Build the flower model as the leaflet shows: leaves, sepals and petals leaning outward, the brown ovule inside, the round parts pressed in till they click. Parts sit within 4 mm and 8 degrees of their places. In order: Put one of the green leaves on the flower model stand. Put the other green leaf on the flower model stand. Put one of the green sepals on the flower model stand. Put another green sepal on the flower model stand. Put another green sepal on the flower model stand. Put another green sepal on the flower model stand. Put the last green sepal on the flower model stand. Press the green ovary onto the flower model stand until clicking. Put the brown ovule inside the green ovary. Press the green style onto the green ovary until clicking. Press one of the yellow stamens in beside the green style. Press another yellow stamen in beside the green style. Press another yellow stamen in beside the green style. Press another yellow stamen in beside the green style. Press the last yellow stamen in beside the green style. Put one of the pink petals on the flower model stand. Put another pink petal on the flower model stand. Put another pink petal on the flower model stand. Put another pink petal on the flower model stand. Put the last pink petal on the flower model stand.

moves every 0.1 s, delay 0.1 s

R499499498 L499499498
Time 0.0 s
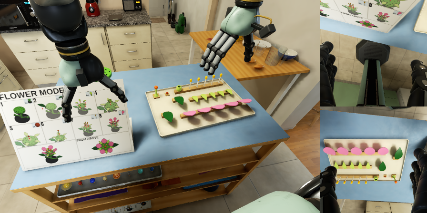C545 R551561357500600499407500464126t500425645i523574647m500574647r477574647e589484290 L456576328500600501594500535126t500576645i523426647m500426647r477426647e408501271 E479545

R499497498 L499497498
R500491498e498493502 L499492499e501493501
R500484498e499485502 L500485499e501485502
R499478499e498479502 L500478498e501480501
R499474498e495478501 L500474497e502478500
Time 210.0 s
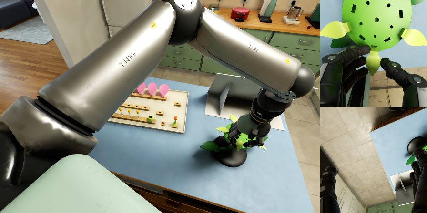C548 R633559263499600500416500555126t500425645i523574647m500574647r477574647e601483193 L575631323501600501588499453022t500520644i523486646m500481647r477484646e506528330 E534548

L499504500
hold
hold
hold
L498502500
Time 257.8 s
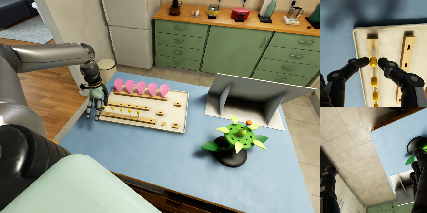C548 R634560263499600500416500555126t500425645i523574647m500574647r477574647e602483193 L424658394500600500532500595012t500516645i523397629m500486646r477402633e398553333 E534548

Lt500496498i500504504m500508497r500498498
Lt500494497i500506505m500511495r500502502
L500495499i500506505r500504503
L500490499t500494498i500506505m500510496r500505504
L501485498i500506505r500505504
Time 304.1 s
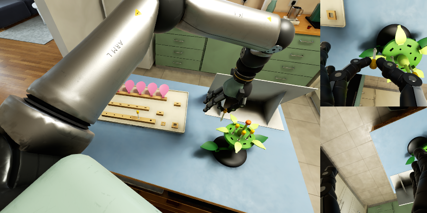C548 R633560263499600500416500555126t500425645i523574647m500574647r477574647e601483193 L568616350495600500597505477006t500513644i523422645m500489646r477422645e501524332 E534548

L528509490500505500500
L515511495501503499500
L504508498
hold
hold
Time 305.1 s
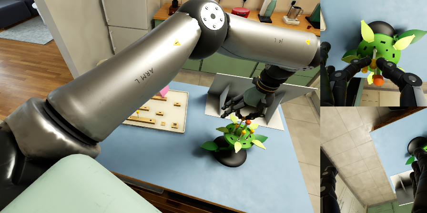C548 R633560263499600500416499555126t500425645i523574647m500574647r477574647e601483193 L582621345495600501595505468006t500513644i523422645m500489646r477422645e515530322 E534548

L496499500
hold
hold
L498500500
L499501500
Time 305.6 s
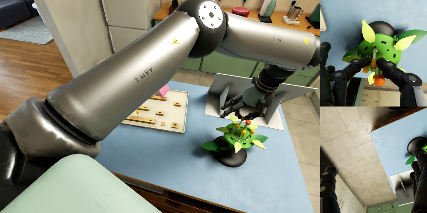C548 R633560263499600500416500555126t500425645i523574647m500574647r477574647e601483193 L582621346495600501595505468006t500513644i523422645m500489646r477422645e515530322 E534548

L499503500
L498503500
L497503499
L497502499
L498502499
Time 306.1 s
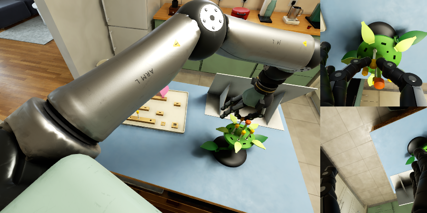C548 R633560263499600500416499555126t500425645i523574647m500574647r477574647e601483193 L582622346495600501595505468006t500513644i523422645m500489646r477422645e515531322 E534548

L498502500
L498502499
L498501499
hold
hold
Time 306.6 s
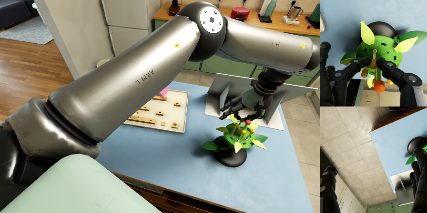C548 R633560263499600500416500555126t500425645i523574647m500574647r477574647e601483193 L582624346495600501595505468006t500513644i523422645m500489646r477422645e515532322 E534548

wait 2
L498503500t500491496m500515493
L498506500t500490496
L498506499m500516493
L498504499
L497503499
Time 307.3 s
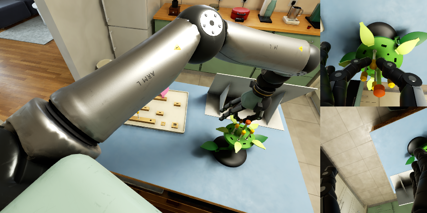C548 R633560263499600500416500555126t500425645i523574647m500574647r477574647e601483193 L582626346495600501595505468005t500513644i523422645m500489646r477422645e515533322 E534548

L497503499
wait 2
L497501499t500493498m500511496
L497499499t500495499m500508497
L498497499t500496499i500498499m500506498r500498499
L498495499t500497499i500495497m500505498r500495497
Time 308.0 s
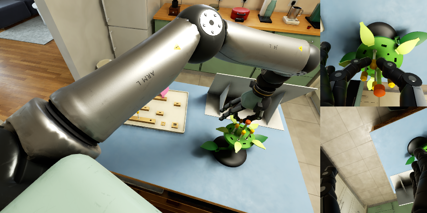C548 R633560263499600500416499555126t500425645i523574647m500574647r477574647e601483193 L582626346495600501595505468006t500513645i523422645m500489646r477422645e515533322 E534548

Lt500497499i500492496m500504499r500492496
Lt500498499i500490495m500503499r500490495
Li500491495r500491495
Li500492495m500503499r500492495
Lt500499499i500496497m500502499r500496497
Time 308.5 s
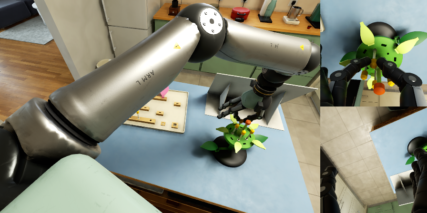C548 R633560263499600500416500555126t500425645i523574647m500574647r477574647e601483193 L582625346495600501595505468008t500514645i523411639m500488647r477411639e515532322 E534548

Lt500499500i500501501m500501500r500501501
Lt500501500i500505503m500499500r500505503
Li500504503r500504503
Lt500501500m500499500
Lt500501500m500499500
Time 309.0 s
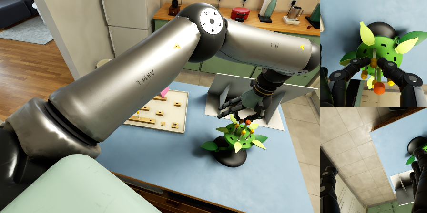C548 R633560263499600500416500555126t500425645i523574647m500574647r477574647e601483193 L582625346495600501595505468010t500515645i523412640m500487647r477412640e515532322 E534548

Lt500503500m500497500
Lt500506500i500496497m500493500r500496497
Li500492494r500491494
Li500490493r500490493
Li500490492r500491493
Li500493494r500494495
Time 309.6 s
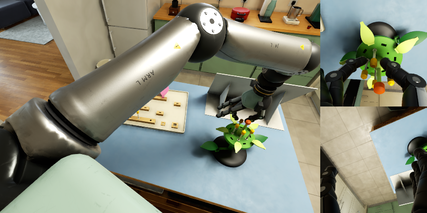C548 R633560263499600500416499555126t500425645i523574647m500574647r477574647e601483193 L582625346495600501595505468022t500521645i523405636m500481647r477405635e515532322 E534548

L497497500r500496496
L495485501i500496496m500501499
L489475503i500496496r500497497
L468480510499502500500r500498498
L446493517499503500500
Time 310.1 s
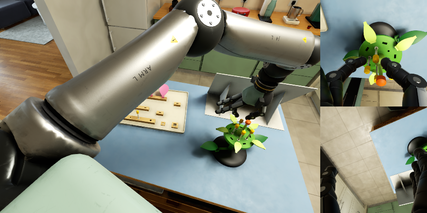C548 R633560263499600500416499555126t500425645i523574647m500574647r477574647e601483193 L580619347495600501595505468023t500521645i523402633m500481647r477401633e513528323 E534548

L435503522499503499500
L432509523499503499500i500496496
L433511522500504499500r500497498
L435513521500504499500e445497520
L437514520499503500500i500493494r500496496e448502516
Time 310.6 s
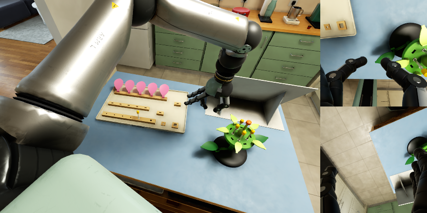C548 R633559263499600500416500555126t500425645i523574647m500574647r477574647e601483192 L548621358497600501593503462022t500521645i523402633m500481646r477402633e482522341 E534548

L436515520499503500500r500497497e445512516
L435517521500503500500i500496496e444516513
L435518522500503499500i500499499e443518508
L436519521500504499500e446521504
L435520521499504500500i500497498e448520500
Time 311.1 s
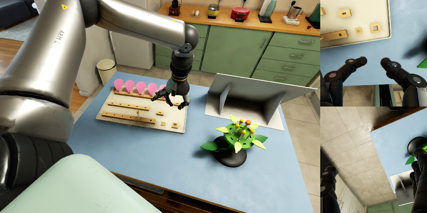C548 R633560263499600500416499555126t500425645i523574647m500574647r477574647e601483193 L514630370499600501590501457022t500521645i523399631m500481646r477398629e450527349 E534548

L437521521499503500500e451523497
L439522520500503500500i500499499e457523495
L445524518500503500500e462522493
L454523515e472521494
L467521510501501500500
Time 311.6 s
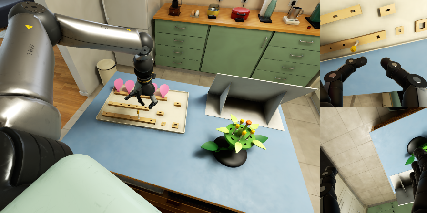C548 R634559263499600500416500555126t500425645i523574647m500574647r477574647e602483193 L481642382500600500587500451022t500521645i523397629m500481646r477398629e424540347 E534548

L479519506501501500500
L491511502
hold
hold
hold
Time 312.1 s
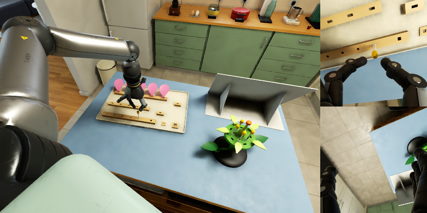C548 R634560263499600500416500555126t500425645i523574647m500574647r477574647e602483193 L471651385500600500586500450022t500521645i523397629m500481646r477398629e419545345 E534548

hold
hold
L501499499
hold
hold
hold
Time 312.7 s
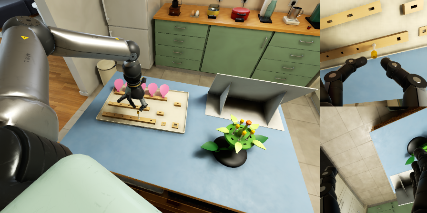C548 R634560263499600500416500555126t500425645i523574647m500574647r477574647e602483193 L471650385500600500586500450022t500521645i523397629m500481646r477398629e419545345 E534548

L500505498
L501512497
L500515497e503512502
L500513498e503512502
L499509499e503507502
